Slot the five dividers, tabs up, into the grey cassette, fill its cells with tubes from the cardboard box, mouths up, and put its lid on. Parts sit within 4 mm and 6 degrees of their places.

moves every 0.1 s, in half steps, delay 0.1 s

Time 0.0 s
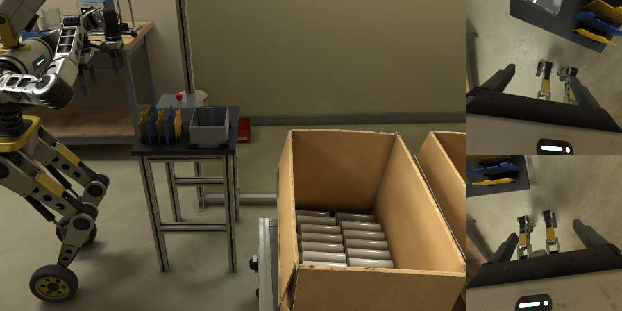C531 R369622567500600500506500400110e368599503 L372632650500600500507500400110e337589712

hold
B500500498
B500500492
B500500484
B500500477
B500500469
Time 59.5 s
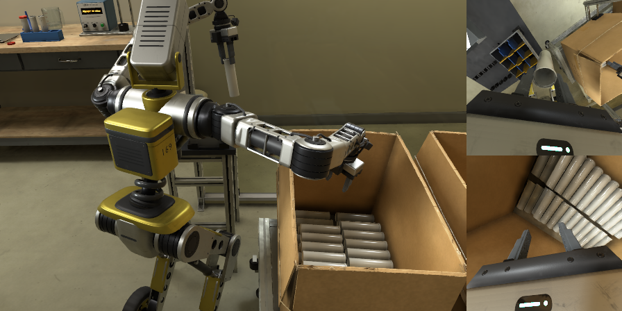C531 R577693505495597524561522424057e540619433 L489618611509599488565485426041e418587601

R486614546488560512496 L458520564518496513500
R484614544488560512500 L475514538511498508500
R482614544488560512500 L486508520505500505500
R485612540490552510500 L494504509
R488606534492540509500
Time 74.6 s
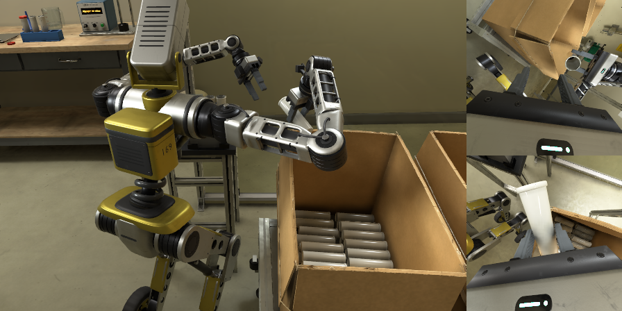C531 R545642532478591536586500551041e552622446 L523633563542559431534420451057e430618604

L558480435475504481500e544532471
L543486455482502487505e532518477
L525492472490502490500
L513496484495502495497
hold
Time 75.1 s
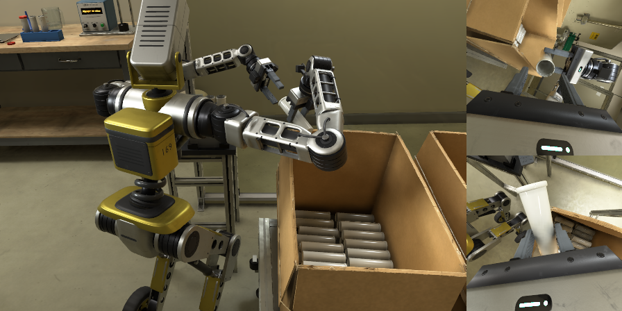C531 R545642532478591536586500550041e552622446 L534629551546543422522410463062e439623599

L502500498
hold
hold
hold
L504506491498500498500
L508512477498500498497
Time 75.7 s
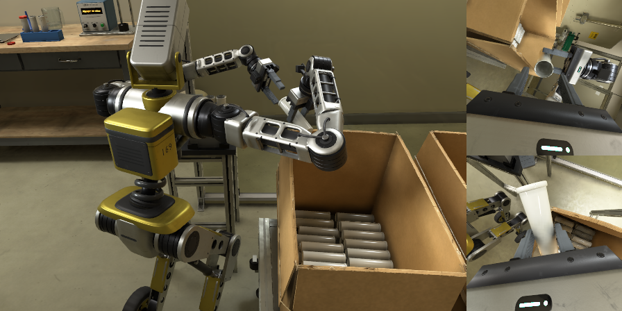C531 R545642532478591536586501550041e552622446 L535629550546543422522410463059e439623598

L514518468498500500507
L516518464
L513516472
L509510481500500500493
L506506491
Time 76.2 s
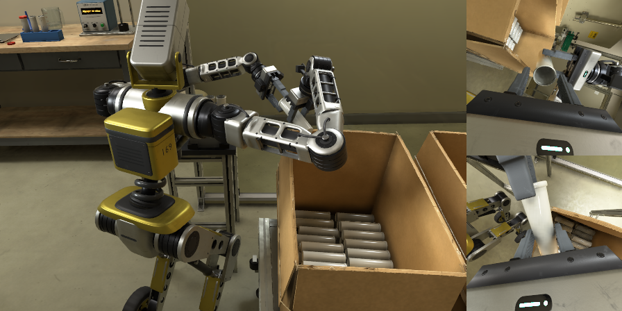C531 R545642532478591536586501550041e552622446 L538633543546541421521409465054e443626595

L502502498500500500479
hold
hold
hold
R500500500500500500517
hold
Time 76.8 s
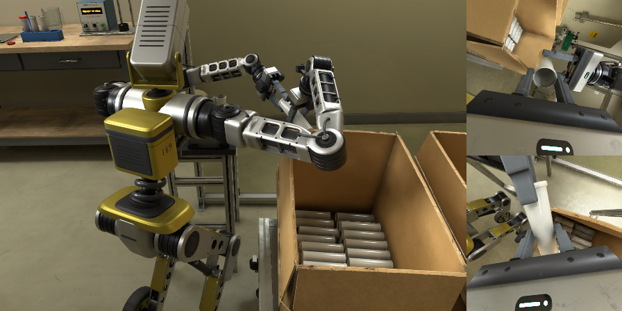C531 R545642532478591536586501550044e552622446 L539634542546541421521409465041e443626595

hold
hold
R503502496 L497498504
R509510481 L488490520
R521520461 L477478541
R539532440500510502500 L455468561507498505500e459468535
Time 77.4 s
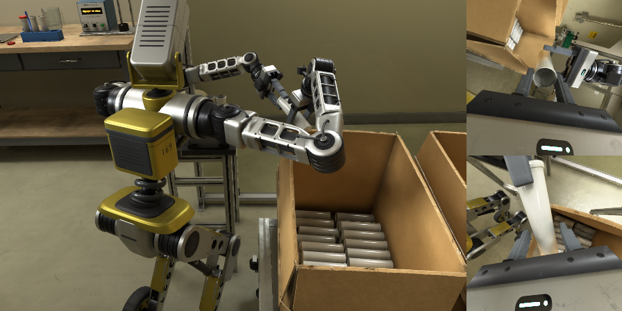C531 R548645527478591536586501550058e549622442 L536632547546541421521409465041e441626597

R556542425495522503500 L435462578516498511500e442450542
R567546422489542506500 L422460586524496516500e438436540
R574548426484562511500e456498464 L414460586530494524500e434430531
R574552428481572513500e466496474 L407462587534494526500e435424521
R571558431481574513503e473492481 L407466589536494527500e441428512
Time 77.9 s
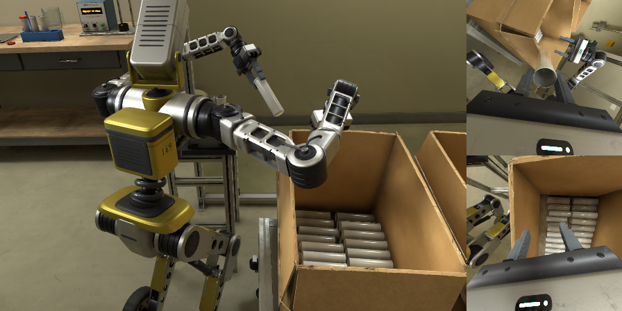C531 R566658507487593534599512506058e535623429 L514621569541566437538425446041e423608607

R561572444482576511500e482486487 L405472591538494527500e444432504
R545586455480576511495e491486494 L402480592538494529500e445440500
R528600470479574513500e504486503 L400486596539492529500
R511614484481574513500e513490508 L399492598541492530500
R497620495484570511500e525494519 L399502598539494529500
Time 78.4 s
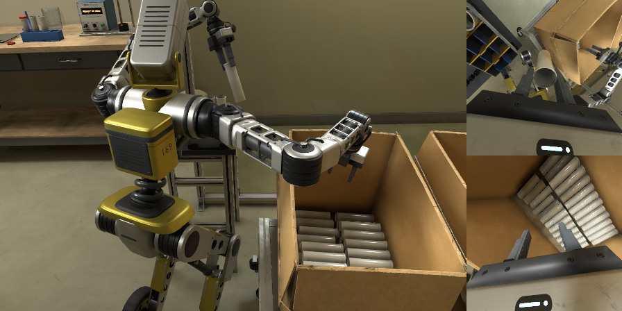C531 R577680496495597524580518443056e533620428 L489615592526590464556456430041e410595607

R487620504484564509500e536496527 L401510598536494529500
R483622507484562509500e546502537 L404520597532494524500
R483622507484564509496e552508548 L411526592527494519500e443490498
R483620507486564510500e559516559 L428524575522496516500e454492494
R480618509486560510500 L448518554516498513500e470498499
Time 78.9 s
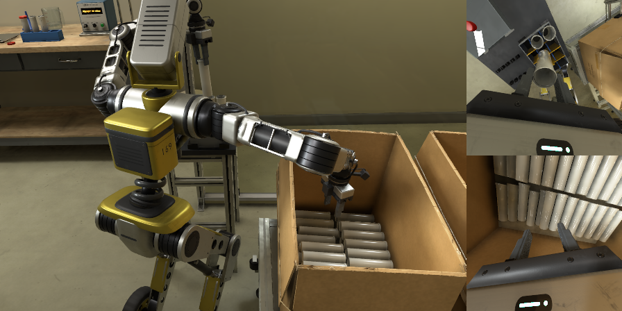C531 R573718498496599509524510403052e548621440 L461620619504600495567494426041e393589607

R482616509488552508500 L468510533509498508500
R486610510491540506500 L482506519503498505500
R490588508495524503500 L492504509502500502500
R495562507 L500500502502500500500
R497538504
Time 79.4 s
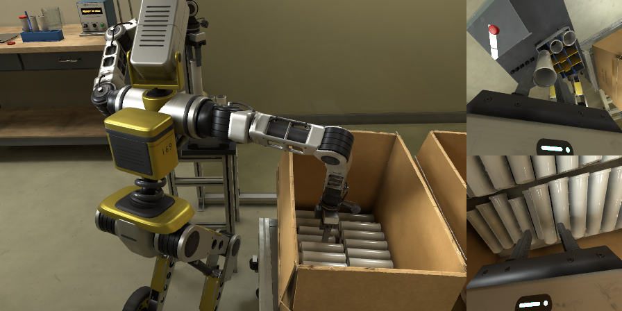C531 R570743500493600504492503400052e559627459 L457622624500600500567500426041e390589607

R498520502
R500506502e500508502
Re497506495
L500500500
R500500500
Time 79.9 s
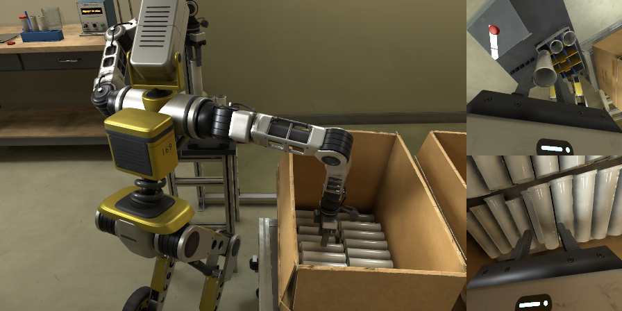C531 R569747500493600504493504400052e561630463 L457622624500600500568500426041e390589607

hold
hold
hold
R500518502 L498524500
R499536506 L498548502498500498500
R499536506 L497556506
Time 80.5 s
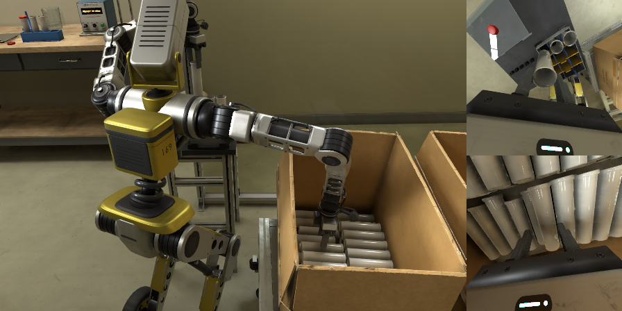C531 R569751501493600504493504400052e561633466 L456627624501600500568499426041e388592608

R499528506 L497552504
R501524508 L502544500
R499524508 L508536499e502506502
R499522504 L507522495e502500500
R500516502 L502508490
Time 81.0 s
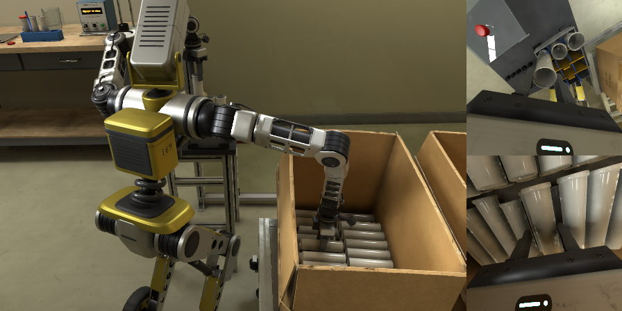C531 R569757503493600504493504400052e562637471 L457638625501600500568499426041e387596610

R500508502 L501514492
R500502500500500500476 L500526498
R500500498 L500540500
R501500496 L498552502
L497558504
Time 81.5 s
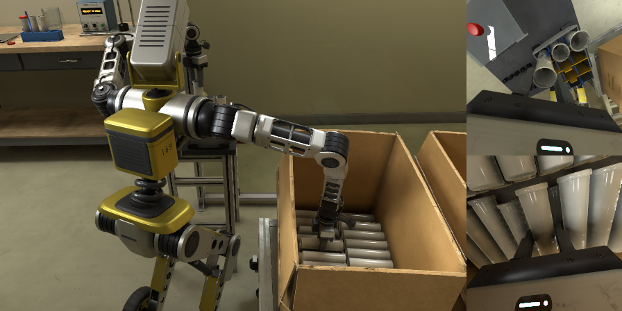C531 R569759502493600504493503400041e562638473 L457647624501600500568499426041e386600611

R500496498 L497562504
R501476496 L498558502
R503448494 L500548500
R506416491 L500532500e500508502
R506392487500498500500 L500520500
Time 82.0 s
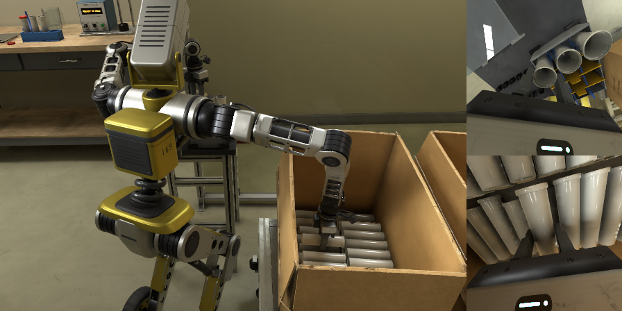C531 R569751501493600504493503400041e562634468 L457660624501600500568499426041e385606613

R509378485502490500500 L500508498
R511374486504478499500 L500502500500500500515
R514374488509458494500e442462415 L500502500500500500506
R518376491514440490500e435472419 L500498500
R520374491516432489500e435478432 L500474500
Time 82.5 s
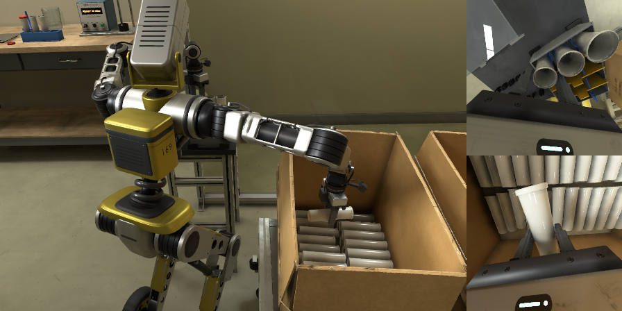C531 R573713497496599510523510403041e547618440 L457662624501600500568499426047e385606613

R519372493516430489500e441484445 L505450497
R517372495516428489500e450492459 L522434478493502495500
R513372498518426489500e461498471 L549430454484504489503
R500376510518424489500e471508479 L573450430475506483500
R485380528519422487500 L591470412469506478500
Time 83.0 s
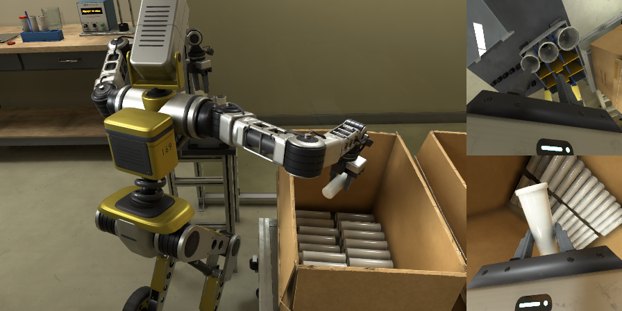C531 R577678497496597524580517443041e534617428 L467646615509599488565485425050e391601612

R465390549519420487500 L598478406468506476500
R446402566519422487500 L598478406466506476503e557516500
R433418580518426489500 L598478406466506476500e560516496
R424432586516432491500 L598478406466506476500e562524495
R419442589516438491500 L598478406466506474500e564532493
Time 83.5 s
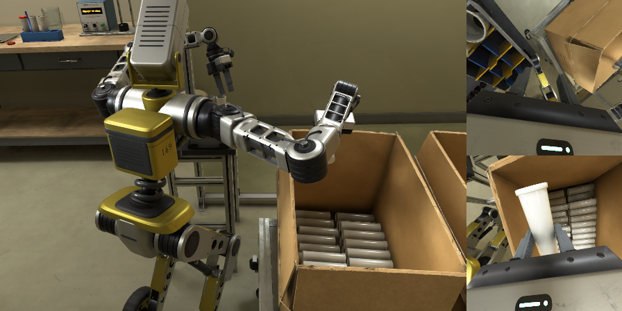C531 R561653515487593534599509511041e539620432 L494640589528586457553449432053e407606611

R422448584516442493500 L598476406466506474504e569532488
R437458568511454494500 L598474408466506476500
R454470551509466495500 L598474408468506476500
R472482532507478497500 L593474409468506474500
R485490516504490499500 L588476414468506476500e567542465
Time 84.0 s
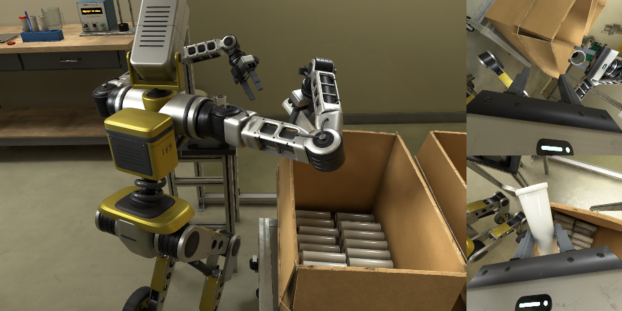C531 R546643530479591536588501548041e550621443 L518633566541563434536422448057e424614608

R493496507502496500500 L573480432475504481500e557528465
L553486451482502485505
L533492471488502490500
L517496485
L507498493498500498500
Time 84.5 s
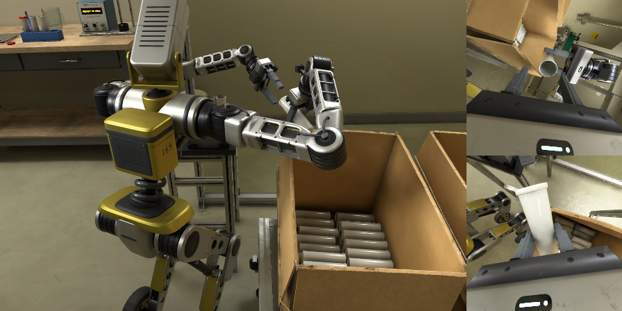C531 R545642532478591537586500551041e551621445 L534629551546543422523410463062e438622599

hold
hold
L500500502500500500503
hold
L500500500500500500494
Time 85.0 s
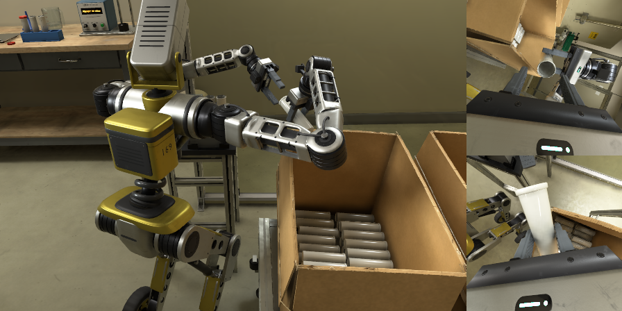C531 R545642532478591537586500550041e551621445 L534629551546543422522410463065e439622599

hold
hold
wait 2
L504504487
L511508473498500500497
L516512464498500500507
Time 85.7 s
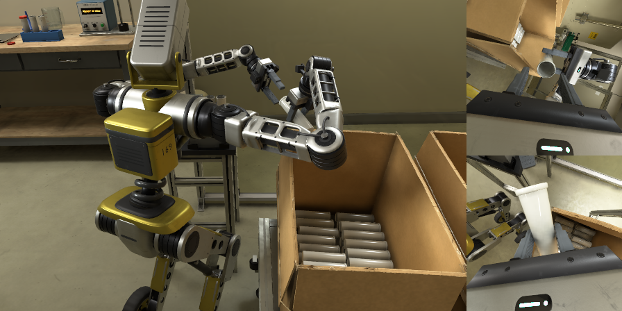C531 R545642532478591537586500550041e551621445 L535629550546543422522410463059e439622598

L519514463498500500505
L516512468
L510510479500500498495
L506506491
L502502498500500500479
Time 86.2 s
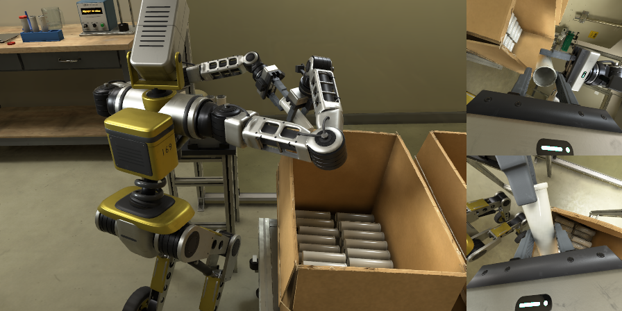C531 R545642532478591537586500550041e551621445 L539632541546541421521409464049e444624595

L500500500
hold
hold
R502500500500500500517
hold
R500500500
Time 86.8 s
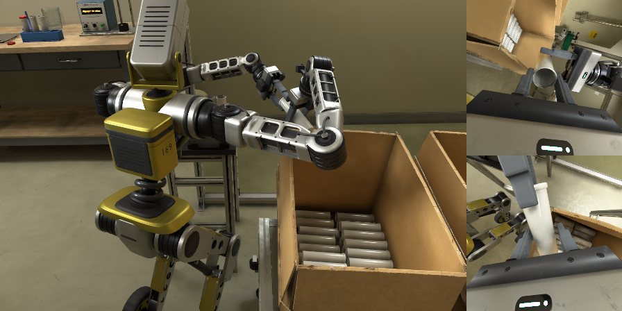C531 R545642532478590536586501550058e552621445 L539633541546541422521409464041e444625594

hold
R501500496 L497498504
R512510480 L491490519
R523520461500502500500 L479480537e478486520
R539532440498510502500 L461468558507498505500
R554544424493522503500 L444460575516498511500
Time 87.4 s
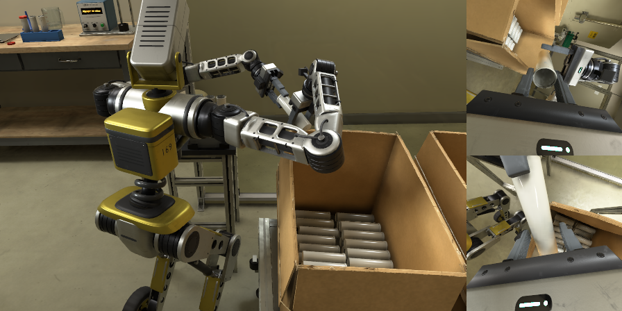C531 R548645527478590537587501550058e548621441 L537631545546541422521409464041e441623597

R567548420489544506500e446498452 L434458584527496519500
R574548424484562509500e456500464 L426458586534494526500
R576552426480572511500 L422460588539492529500
R571560429480576511503 L419464589543492532500e458410497
R559574439480576511500 L419474591547490535500
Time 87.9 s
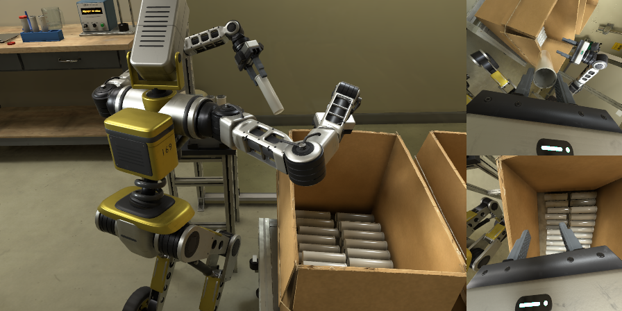C531 R569659505489594533599512498060e533619428 L516618570538572442542431442041e426600603

R544588447480576511495 L419484593547490535500
R526604458480576511500 L418496597547490535500
R510614469480574511500e511492508 L415506599545492532500e467456492
R496620479482568509500e522498516 L418518597541492530500e464470500
R486622487483564507500e532500524 L425526590534494526500e464486506
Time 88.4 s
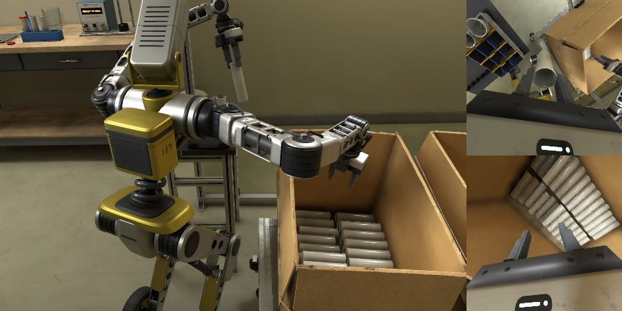C531 R577684493497598520575515436056e533615428 L495616593517596477562472427041e418588601

R480622488484562509500e543506532 L440526573525496519500e470494507
R479622490484562509497e548514539 L458522554518496513500
R479622490484562509507 L474514532511498508500
R479622490484560507500 L487506518505498505500
R481618493487552506500 L495502507
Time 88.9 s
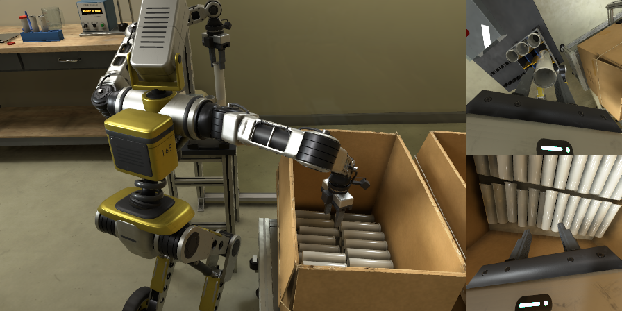C531 R572722489495600504518505402053e549620442 L480622611501600499568499426041e410586603

R484610497491542506500 L500502502502500500500
R491588503493524503500
R495564505498508500503
R497540506
R497522504500500500496
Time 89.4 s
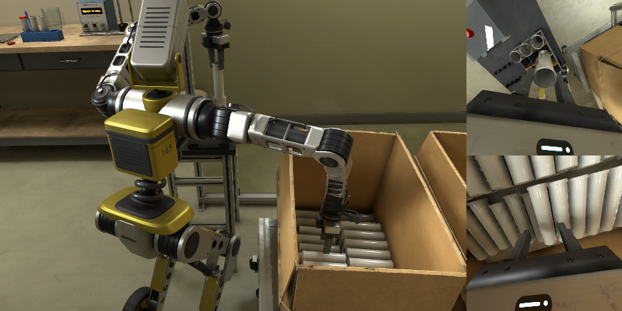C531 R568747489492600499493498400056e559629459 L479622612500600501568500427041e410586603

R500508502
hold
hold
hold
hold
R504516503 L500524486513500498500
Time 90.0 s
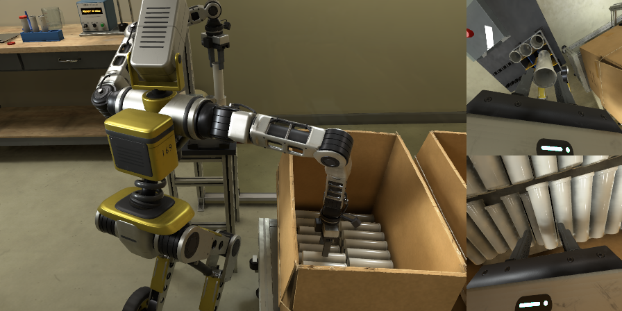C531 R568749490492600499493498400052e560630460 L479622612500600500568500427041e410586603

R506532503 L501548474523500498500
R501536504 L503558480518500499500
R499530506 L504558491508500499500e494510509
R499524508 L503544496504500499500
R499522506 L500524498
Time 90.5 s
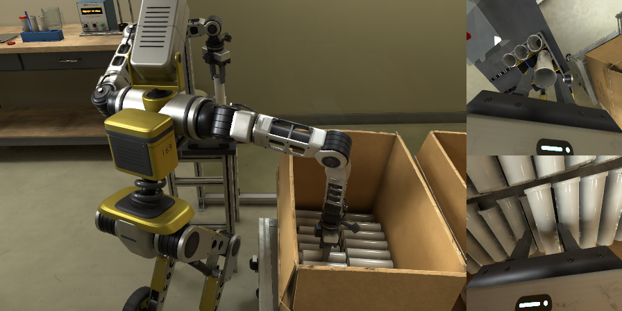C531 R569757491492600499493499400052e562635468 L480636608502599514568509427041e408588605

R499522504 L499510494
R499516504 L499504494498500500500
R499508504 L500502502492500501500
R500502500500500500476 L500504512484500501500
R500500498 L497504518480500500500
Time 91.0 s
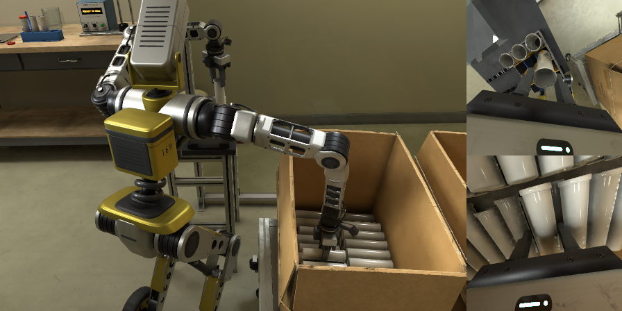C531 R568760492492600499493498400052e562638470 L480638608502599511568507427041e407589605

R501500496 L493504517482500501500
L492512511489500502500
R500496498 L497526504496500501500
R501478496 L500542502
R503454494 L502552502
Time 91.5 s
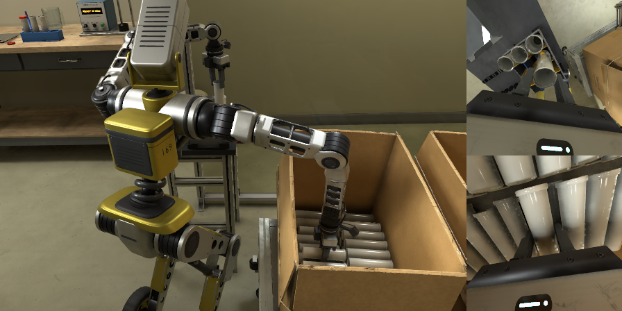C531 R569760491492600499493498400041e562637470 L479642611502600500568499427041e406594608

R506424491 L502558502e503518507
R506402487500498500500 L502562502
R508390489502494500500 L502556500
R510384492504486499500 L500548500
R513382498509468495500 L500532500
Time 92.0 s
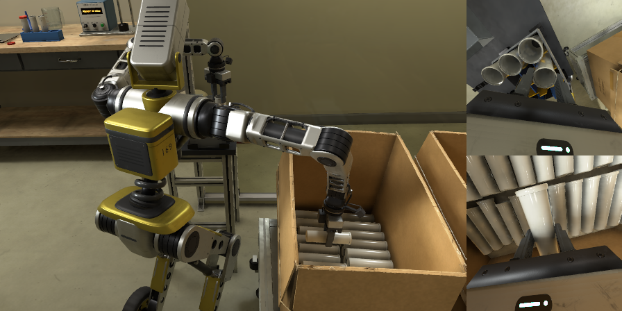C531 R571731488494600500498500400041e553621447 L480659611501600500568499427041e407601610

R515382505511450494500 L500520500
R519382509514440492500 L500510500
R520382512516436491500 L500504500500500500514
R518382513518434491500 L500500500500500500506
R518380515518434491500 L500496500
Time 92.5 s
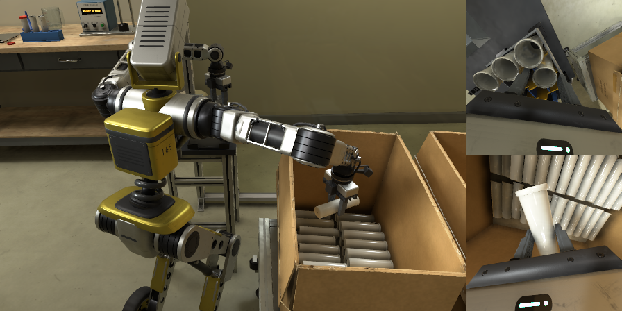C531 R576698491499599512551511415041e538612432 L480662611501600500568499427050e407603611

R513380521516432491500e468500476 L500478500
R503382527518430491500e477510482 L502456498
R487388540518428491500e490512490 L515436482493502495500
R472396554518426491500e506516501 L533426463484504487503
R456408567518428491500 L556444437473506481500
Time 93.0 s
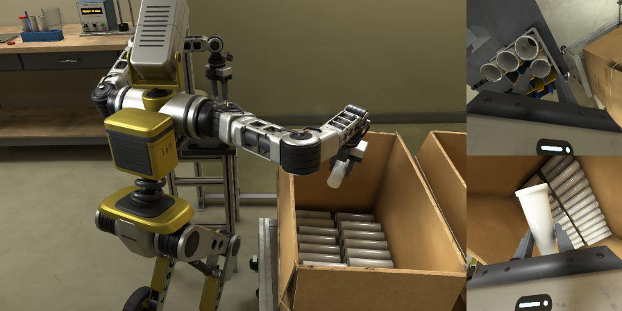C531 R574667500495596527593514467041e533614428 L483649607506600494567492426050e408598609

R442420577518432491500 L576464414464508475500
R430434583518436491500 L586474406461508471500e537526496
R426444584517440493500 L586474406461508471504e538528494
R427450580516444493500 L584474405459508470500e546536494
R432454575513450494500 L584472405459508470500e546542492
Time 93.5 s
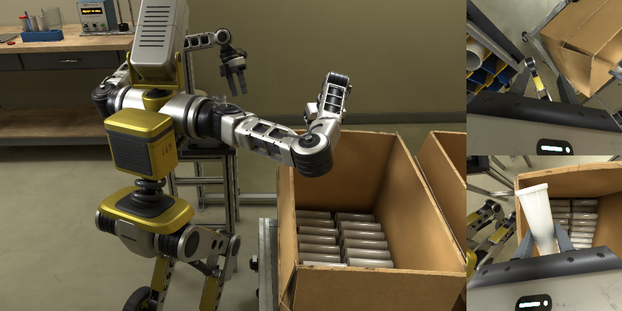C531 R558650519486593535597507522041e540617433 L504641585526589462555454431054e417603608

R445464559511460496500 L584470405459508470500e551546487
R460474542509470497500 L581470407459508470505e552550483
R475484524504482499500 L579470410461508471500e553552477
R487492514502492498500 L572472417464506471500e549550474
L556478435471506479500e539540474
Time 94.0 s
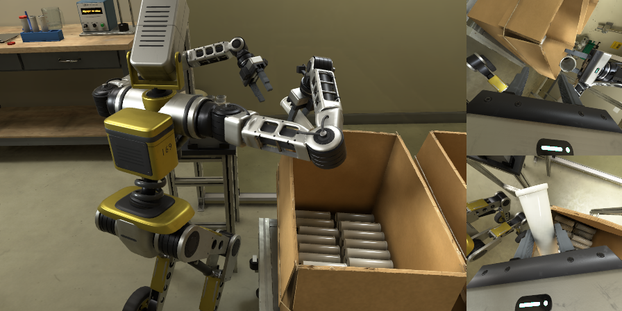C531 R546642531478591536587501550041e551619444 L526632560543558431532419452059e431616604

R500498502 L541482454478504484500
R500500500 L525490474488502490500
L513496486493500495500
hold
L500500498
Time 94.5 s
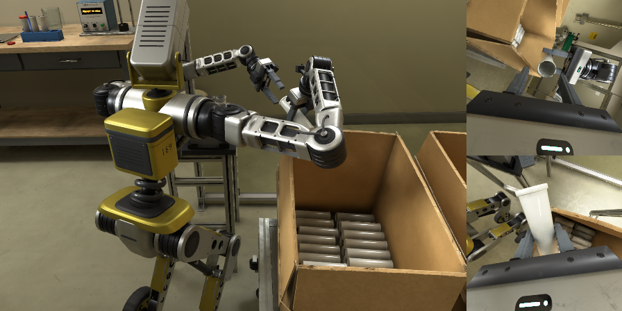C531 R545642532478591537587500550041e551619445 L534629551546542422522409464059e439623599

hold
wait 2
L506504487502500500500
L513506472502502500497
L517512462502502502507
L519516461502500502500
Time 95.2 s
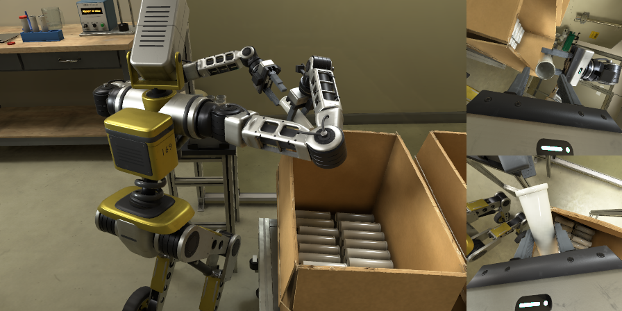C531 R545642532479591537587500550041e551619445 L537630545545544422522410462056e442623596

L518516469
L512510480500500500493
L506506491
hold
L500500500
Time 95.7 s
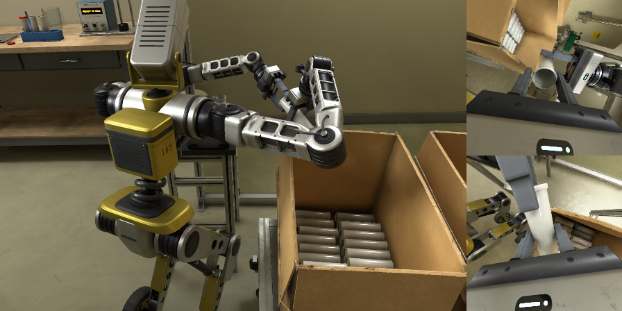C531 R545642532479591537587500550041e551619445 L540633540545544422523410462049e445624593

L500500500500498500479
hold
hold
hold
R500500500500500500517
hold
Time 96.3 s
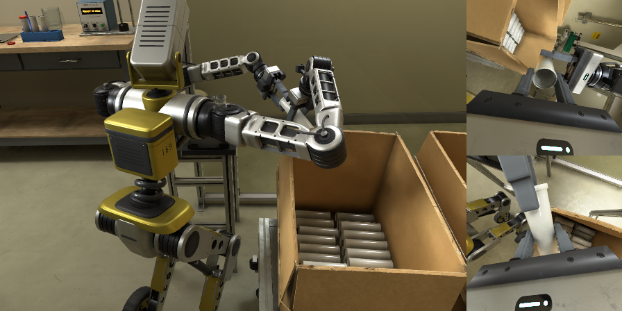C531 R545642532478591536586500550042e551619445 L540633540545544423523410462041e445624594

hold
hold
R503502496 L497496504
R511510482 L489488518
R523522461500502500500 L475478538502500500500
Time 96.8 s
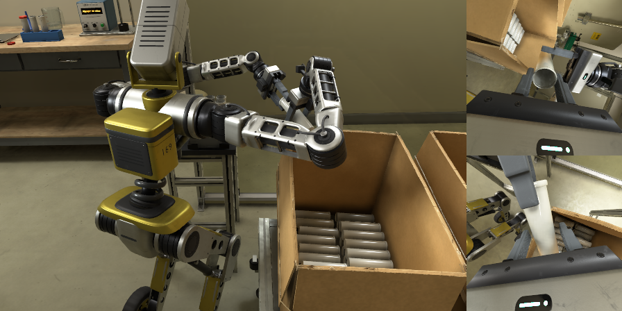C531 R546643530478591536586500550058e550619443 L539632542546544423523410462041e444623595

R539534438498510502500 L455466561509500506500e460466533
R556544423493524503500 L437458578516498513500e449444538
R569548419487546506500 L422456584525496519500e443430535
R577550422482564509500 L412458586534494524500e441420526
R576554426480574509500 L405462587539492529500e438416515
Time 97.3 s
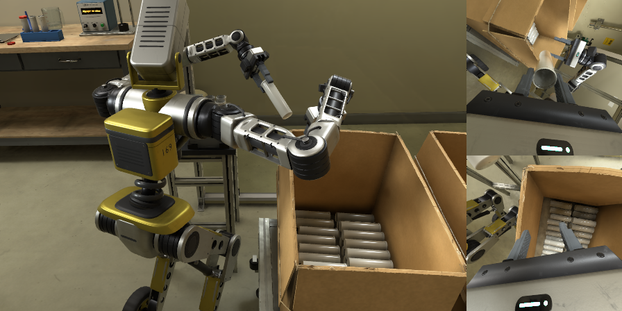C531 R561654513484592535596507526058e538618431 L523622560542560432533420450041e433613602

R572562427478576508503 L403468588541492532500e442422506
R559576431478578508500 L400476592543492532500e447428499
R541590438478578508495 L400484594547490533500
R522604447478574508500 L397494598547490535500
R506616454480570509500 L397504598543492532500
